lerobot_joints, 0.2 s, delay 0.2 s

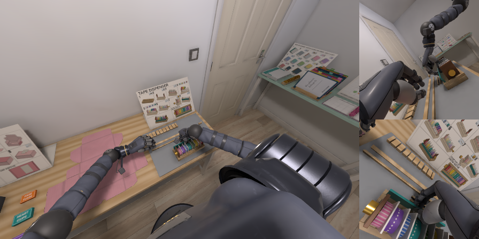R joints -2 42 -22 108 18 -63 38, 441 -306 66, -12 -2 -99, 99 -9 -11, 1, tips 15 39 124, 24 55 125, 6 55 125, -10 43 56, -22 42 50. L joints 44 8 -70 44 -35 57 66, 498 -113 114, -6 -71 -70, 6 70 -71, 5, tips 15 -36 125, 21 -56 125, 4 -57 125, -13 -58 122, -28 -59 109. Torso joints 851. Base. Head -34 49. Camera 115 -44 760, 55 -37 -75, -57 -83 0
{"right_j1.pos": -1.8, "right_j2.pos": 42.4, "right_j3.pos": -22.2, "right_j4.pos": 107.7, "right_j5.pos": 18.3, "right_j6.pos": -63.3, "right_j7.pos": 37.5, "right_grip.pos": 1, "right_thumb_x.pos": 14.9, "right_thumb_y.pos": 38.9, "right_thumb_z.pos": 123.7, "right_index_x.pos": 23.5, "right_index_y.pos": 54.6, "right_index_z.pos": 125.4, "right_middle_x.pos": 6.1, "right_middle_y.pos": 54.8, "right_middle_z.pos": 125.1, "right_ring_x.pos": -10.2, "right_ring_y.pos": 42.5, "right_ring_z.pos": 55.6, "right_little_x.pos": -22.1, "right_little_y.pos": 41.9, "right_little_z.pos": 50.5, "left_j1.pos": 43.7, "left_j2.pos": 8.1, "left_j3.pos": -70.4, "left_j4.pos": 44.5, "left_j5.pos": -34.5, "left_j6.pos": 57.3, "left_j7.pos": 66.0, "left_grip.pos": 6, "left_thumb_x.pos": 15.2, "left_thumb_y.pos": -36.4, "left_thumb_z.pos": 124.7, "left_index_x.pos": 21.0, "left_index_y.pos": -56.5, "left_index_z.pos": 125.5, "left_middle_x.pos": 3.6, "left_middle_y.pos": -57.1, "left_middle_z.pos": 125.3, "left_ring_x.pos": -12.5, "left_ring_y.pos": -57.6, "left_ring_z.pos": 121.9, "left_little_x.pos": -27.9, "left_little_y.pos": -59.1, "left_little_z.pos": 109.5, "t1.pos": 850.7, "forward.pos": 0.0, "left.pos": 0.0, "turn_left.pos": 0.0, "pan.pos": -34.4, "tilt.pos": 48.6}

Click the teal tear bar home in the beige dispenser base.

{"right_j1.pos": -1.8, "right_j2.pos": 42.4, "right_j3.pos": -22.2, "right_j4.pos": 107.6, "right_j5.pos": 18.3, "right_j6.pos": -63.2, "right_j7.pos": 37.5, "right_grip.pos": 7, "right_thumb_x.pos": 14.9, "right_thumb_y.pos": 36.0, "right_thumb_z.pos": 123.9, "right_index_x.pos": 23.7, "right_index_y.pos": 57.9, "right_index_z.pos": 125.6, "right_middle_x.pos": 6.3, "right_middle_y.pos": 58.1, "right_middle_z.pos": 125.4, "right_ring_x.pos": -10.7, "right_ring_y.pos": 42.1, "right_ring_z.pos": 56.2, "right_little_x.pos": -21.3, "right_little_y.pos": 41.1, "right_little_z.pos": 51.2, "left_j1.pos": 43.7, "left_j2.pos": 8.1, "left_j3.pos": -70.4, "left_j4.pos": 44.4, "left_j5.pos": -34.5, "left_j6.pos": 57.3, "left_j7.pos": 66.0, "left_grip.pos": 6, "left_thumb_x.pos": 15.2, "left_thumb_y.pos": -36.5, "left_thumb_z.pos": 124.6, "left_index_x.pos": 21.1, "left_index_y.pos": -56.4, "left_index_z.pos": 125.5, "left_middle_x.pos": 3.6, "left_middle_y.pos": -57.5, "left_middle_z.pos": 126.1, "left_ring_x.pos": -12.5, "left_ring_y.pos": -58.3, "left_ring_z.pos": 121.7, "left_little_x.pos": -27.8, "left_little_y.pos": -59.1, "left_little_z.pos": 109.5, "t1.pos": 850.7, "forward.pos": 0.0, "left.pos": -0.1, "turn_left.pos": 0.0, "pan.pos": -34.3, "tilt.pos": 48.6}
